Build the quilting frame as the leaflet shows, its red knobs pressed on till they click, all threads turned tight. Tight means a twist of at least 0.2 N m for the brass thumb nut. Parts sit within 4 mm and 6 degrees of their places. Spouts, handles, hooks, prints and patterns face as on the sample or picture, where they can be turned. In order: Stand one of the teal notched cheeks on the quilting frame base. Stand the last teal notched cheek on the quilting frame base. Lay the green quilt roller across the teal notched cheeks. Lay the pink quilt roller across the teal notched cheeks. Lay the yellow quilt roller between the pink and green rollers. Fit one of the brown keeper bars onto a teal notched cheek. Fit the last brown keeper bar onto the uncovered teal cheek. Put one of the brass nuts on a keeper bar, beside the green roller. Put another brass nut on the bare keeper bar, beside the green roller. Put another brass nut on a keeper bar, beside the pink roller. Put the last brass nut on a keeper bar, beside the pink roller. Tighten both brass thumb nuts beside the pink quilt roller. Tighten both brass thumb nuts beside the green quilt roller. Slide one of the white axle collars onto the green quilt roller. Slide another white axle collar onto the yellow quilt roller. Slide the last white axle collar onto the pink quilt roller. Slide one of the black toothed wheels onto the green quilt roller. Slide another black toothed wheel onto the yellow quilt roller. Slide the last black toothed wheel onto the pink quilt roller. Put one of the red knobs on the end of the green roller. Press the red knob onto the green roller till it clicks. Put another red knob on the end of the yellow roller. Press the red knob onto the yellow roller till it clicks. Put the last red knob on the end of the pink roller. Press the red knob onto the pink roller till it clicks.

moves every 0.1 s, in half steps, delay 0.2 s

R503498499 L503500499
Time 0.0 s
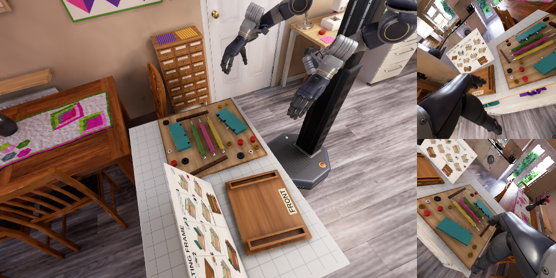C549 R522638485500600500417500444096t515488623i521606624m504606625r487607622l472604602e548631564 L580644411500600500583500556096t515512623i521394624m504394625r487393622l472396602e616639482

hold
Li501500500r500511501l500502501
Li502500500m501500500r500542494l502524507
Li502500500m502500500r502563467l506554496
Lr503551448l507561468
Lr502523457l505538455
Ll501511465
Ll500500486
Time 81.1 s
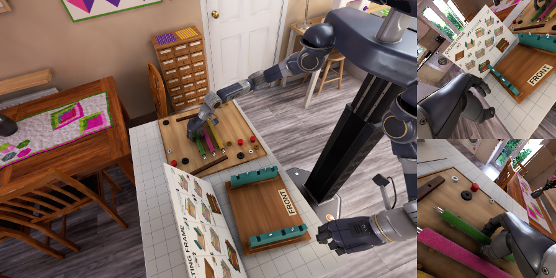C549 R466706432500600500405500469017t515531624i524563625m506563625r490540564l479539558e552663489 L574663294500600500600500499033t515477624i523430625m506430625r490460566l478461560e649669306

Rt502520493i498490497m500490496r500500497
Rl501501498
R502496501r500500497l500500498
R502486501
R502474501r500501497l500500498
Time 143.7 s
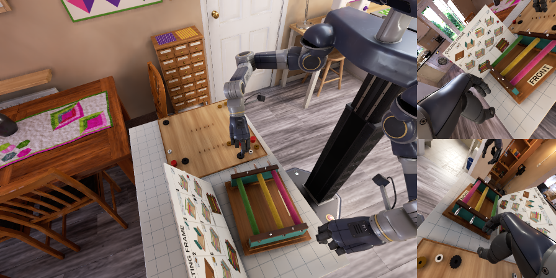C549 R520672392499600499511499401037t515521624i524573626m507573625r490540566l479539560e535635488 L575663294500600500600500499033t515477624i523430625m506430625r490460566l478461560e649669306

R479508609502504501500e561514563
R479508609502506501500e561508557
R477508608501506498500e559506548
R477510608501506498500e557508539
R477512608e553506534
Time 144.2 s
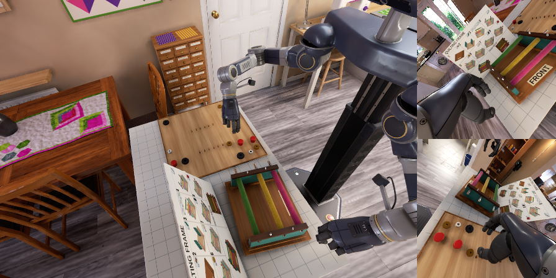C549 R513674425500600499505499400037t515521624i524573626m507573625r490540566l479539560e555639510 L575663294500600500600500499033t515477624i523430625m506430625r490460566l478461560e649669306

R477512608502504501500e548504528
R477512608502506501500e543502523
R478512606502506501500e536500519
R480516607500506500500e529498515
R480518607e524498511
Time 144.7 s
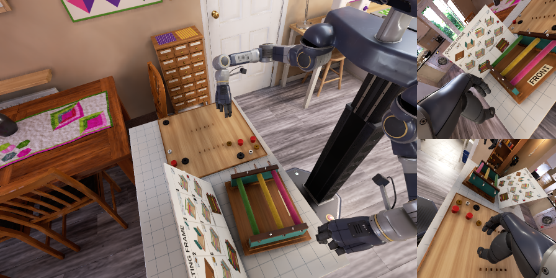C549 R507677452499600500501500400037t515521624i524573626m507573625r490540566l479539560e567640517 L574663294500600500600500499033t515477624i523430625m506430625r490460566l478461560e649669306

R478518606502504499500e514494508
R479522604502506499500e507492506
R479528604502506501500e501494502
R481532596502504501500e494498498
R485540575e493504494
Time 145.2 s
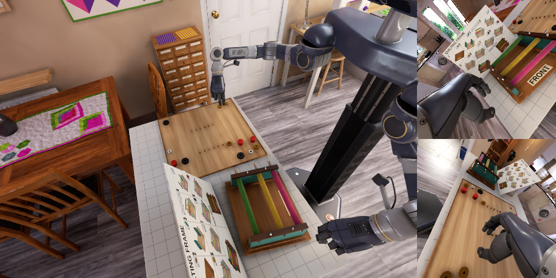C549 R500684484500600500495500400037t515521624i524573626m507573625r490540566l479539560e573639520 L574663294500600500600500499033t515477624i523430625m506430625r490460566l478461560e649669306

R492544550500502500500e490508493
R497538524
R500528506
R502514499502500501500
hold
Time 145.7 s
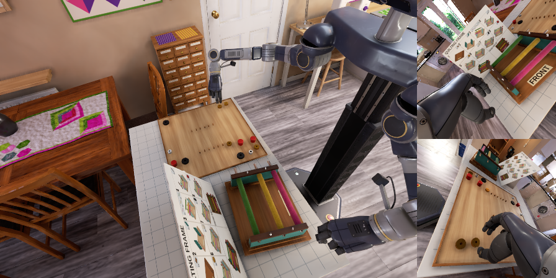C549 R498694496500600499494499400037t515521624i524573626m507573625r490540566l479539560e571641519 L574663294500600500600500499033t515477624i523430625m506430625r490460566l478461560e649669306

R502498499
hold
hold
hold
R501498498
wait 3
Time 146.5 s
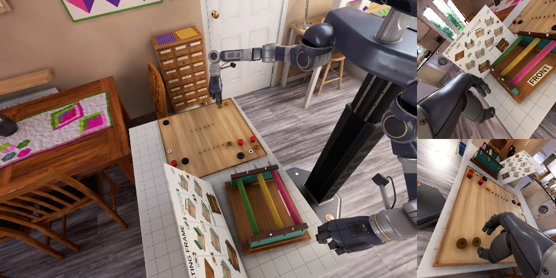C549 R498695496500600500494500400037t515521624i524573626m507573625r490540566l479539560e571642518 L574663294500600500600500499033t515477624i523430625m506430625r490460566l478461560e649669306

R502506499
R502514499
R501524498
R501534496
R501536496
R502530499t500505500i500495500m500496500
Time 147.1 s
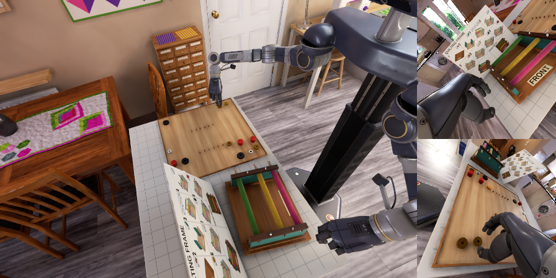C549 R498698495500600500494500400037t515521624i524573626m507573625r490540566l479539560e571643518 L574663294500600500600500499033t515477624i523430625m506430625r490460566l478461560e649669306

R502522501t500511500i500488500m500489500
R502516501t500506499i499496499m500497499l500500499
R502508499t500502500i500497500m500498500l500501500e499496502
R502502499t500501500i500497500m500499500e499496502
Rt501510498i499492499m499493499r500500498l500500499
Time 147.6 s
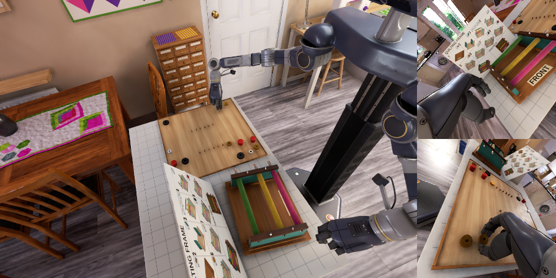C549 R497706495500600500494500400022t515528624i524565626m507565625r490540566l479539560e570647516 L574663294500600500600500499033t515477624i523430625m506430625r490460566l478461560e649669306

Rt502518495i499489497m499490497r500500497l500500497
Rt502521493i498489496m499491496l501500497
Rr500500497l501501497
Rt502517495m500493498r500500497
Rt501514496i499491497m500495498l500500498
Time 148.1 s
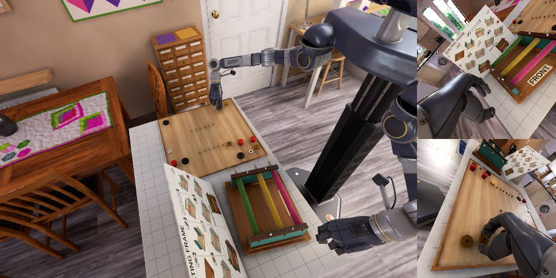C549 R498706495500600500494500400018t515530624i524564625m506563625r490540563l479539557e570646516 L574663294500600500600500499033t515477624i523430625m506430625r490460566l478461560e649669306

Rr500500497l500500498
R502488501i499491498m500495498l500500498
R502476499r500501497l500501498
R504462493
R505454483
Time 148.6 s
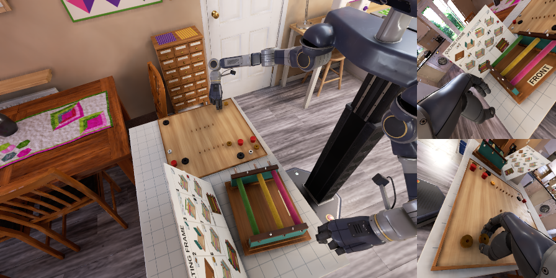C549 R498705495500600500494500400019t515530624i524564625m506563625r490540559l479540554e570646516 L574663294500600500600500499033t515477624i523430625m506430625r490460566l478461560e649669306

R510454457r500501498l500501498e508490509
R515458432500498500500e510492507
R519462412500496500500e505498504
R521466404500496500500r499501499e500502500
R522470400e495504496
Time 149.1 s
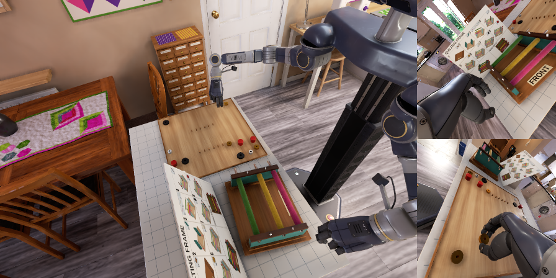C549 R499695486500600500494500400019t515530624i524564626m506563625r490542556l478542551e573643518 L574663294500600500600500499033t515477624i523430625m506430625r490460566l478461560e649669306

R523474398498496499500e488504492
R523476398r500501500e480502490
R521476398500496500500t501514496e473502486
R521478398500496500500e465500484
R521480398e460498480
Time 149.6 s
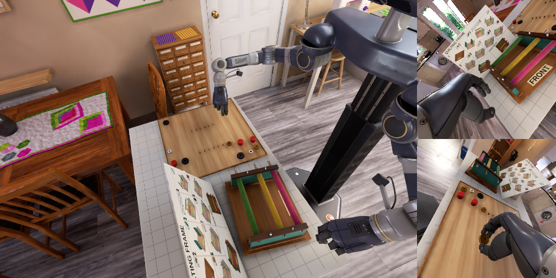C549 R505686456500600501498501400019t515530624i524564626m506563625r490543556l478542551e568644516 L574663294500600500600500499033t515477624i523430625m506430625r490460566l478461560e649669306

R523480398498496499500e455496477
R523480398e450494471
R523480398499496502500t501515496i498490497m500494498e446494464
R523480398499496502500t501514496e443492459
R522482400500496500500e439488451
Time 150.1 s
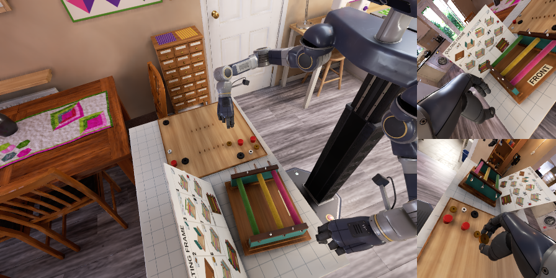C549 R511681427501600501501501400019t514530624i524564626m506563625r490543556l478542551e555642509 L574663294500600500600500499033t515477624i523430625m506430625r490460566l478461560e649669306

R520482400i499491497e439488445
R521482398498496499500e439484437
R523484398498496501500
R523484398499496502500t502516495i498490497
R523484398t502518494i498489496m500493497e450484419
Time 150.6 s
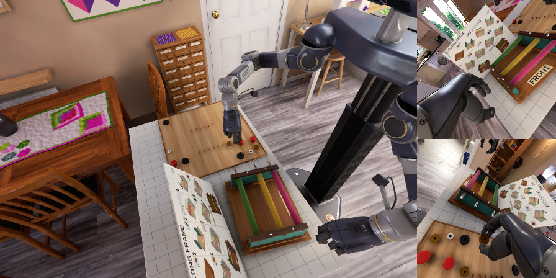C549 R516676399501600501506501400019t514530624i524563626m506563625r490543556l478542551e539638493 L574663294500600500600500499033t515477624i523430625m506430625r490460566l478461560e649669306

R523484398498496499500t502514496i498491497m500495498e455480416
R520486400t502516495i498490497m500494498e463480412
R520486400499496502500t502518494i498489496m500493497e469482406
R523486398499496502500t502516495i499490497m500494498e476482402
R523486398t502518494i499489496m500493497e484482402
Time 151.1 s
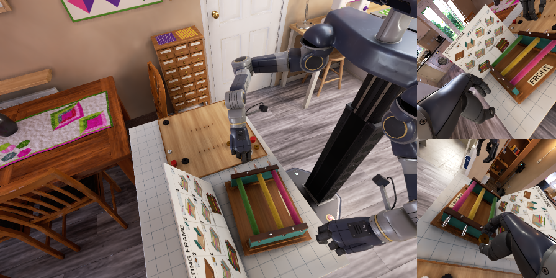C549 R522673373501600501508501400018t514530624i523563625m506563625r490543556l478542551e529634474 L574663294500600500600500499033t515477624i523430625m506430625r490460566l478461560e649669306

R522486400498498499500t502520493i498488496m499492497e493482402
R522488400498496499500e500484398
R522490400498496501500e508484400
R522490400499496502500e517484397
R520490400499496502500e526482395
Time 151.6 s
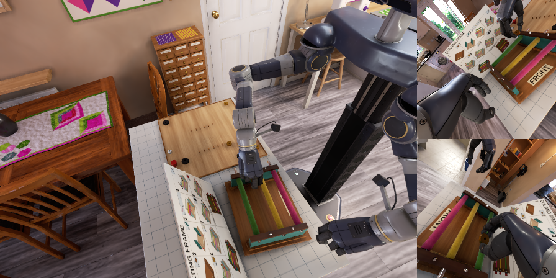C549 R527670344501600501512501401018t514530624i524563625m506563625r490543556l478542551e525629446 L575663294500600500600500499033t515477624i523430625m506430625r490460566l478461560e649669306

R522496400498496501500e535488398
R522500402e545492401
R519506412498498499500e552492405
R515514425e555496416
R509526453499498502500e544502442
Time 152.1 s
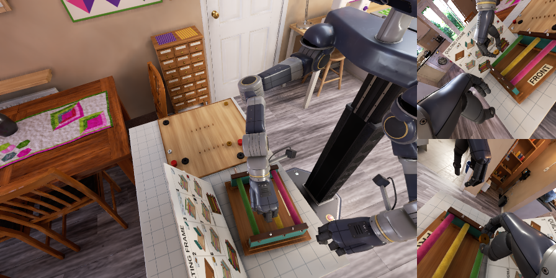C549 R533669316501600501515501401018t514530624i523563625m506563625r490543556l478542551e533624418 L575663294500600500600500499033t515477624i523430625m506430625r490460566l478461560e649669306

R504534478
R499532496t502516495i499489497m500493497
R501526502t502513496i499491497m500494498
R501514504
hold
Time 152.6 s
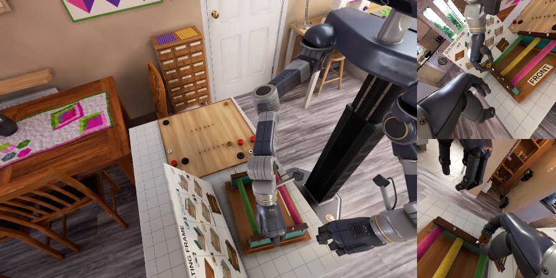C549 R535676303501600501517501401018t514530624i524564625m506563625r490543556l478542551e543626404 L575663294500600500600500499033t515477624i523430625m506430625r490460566l478461560e649669306

Rm500495498
hold
R501498504
hold
R500498506
R502498509
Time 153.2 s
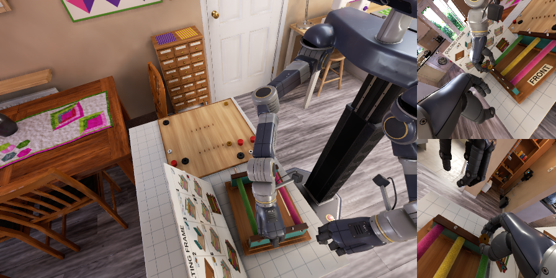C549 R535678303500600501517501401018t514530624i524563625m506563625r490543556l478542551e543627404 L575663294500600500600500499033t515477624i523430625m506430625r490460566l478461560e649669306

hold
hold
hold
R504500501496500501500
R504502501493500502500
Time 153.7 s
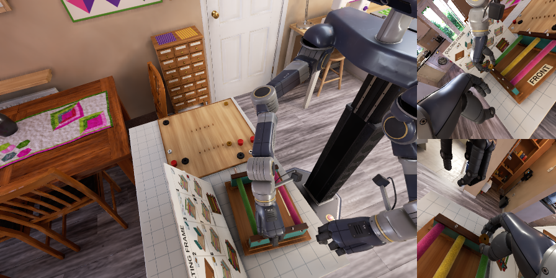C549 R535678304500600501517501401019t514530624i524563625m506563625r490543556l478542551e542627405 L575663294500600500600500499033t515477624i523430625m506430625r490460566l478461560e649669306

R501506504
R501510504
R501510502
R501508502
hold
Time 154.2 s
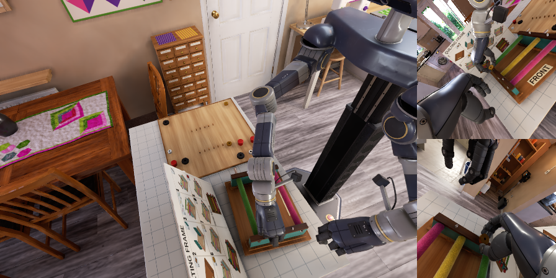C549 R535679304499600498517498401019t514530624i524563625m506563625r490543556l478542551e542629407 L575663294500600500600500499033t515477624i523430625m506430625r490460566l478461560e649669306

hold
R501498502t502515496i498490498m500494498
Rt502514497i498491498
Rt502514496
Rt501511497i499493498m500496498
Rt500504499i500498499m500499499
Rt500499500i500501500m500501500
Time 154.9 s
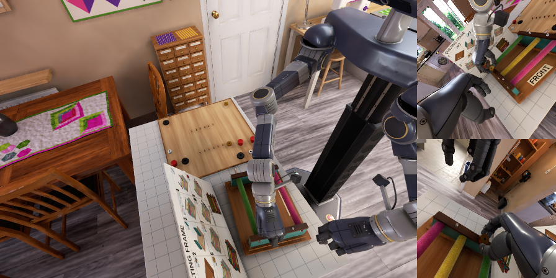C549 R535681304500600498517498401019t514529624i523563626m506563625r490543556l478542551e542629406 L575663294500600500600500499033t515477624i523430625m506430625r490460566l478461560e649669306

Rt500498500i500502500m500502500
Rt500497500i500503500m500503500
Rt500496500i500504500m500504500
Ri500505500m500504500r500498504l500498504
Rt501498500i500503500m500503500r500499503l500499503
Rr500498507l501498506
Rr500500504
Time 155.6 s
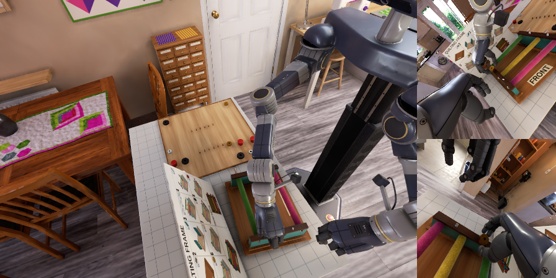C549 R535681304499600498517498401030t514524624i524569626m506568625r490542558l478540553e542629406 L575663294500600500600500499033t515477624i523430625m506430625r490460566l478461560e649669306

Rr500500504l500500503
Rr500500502l500500502
Rr500500502l500500502
hold
Rr500499501
R503496505r500499501
R503488505
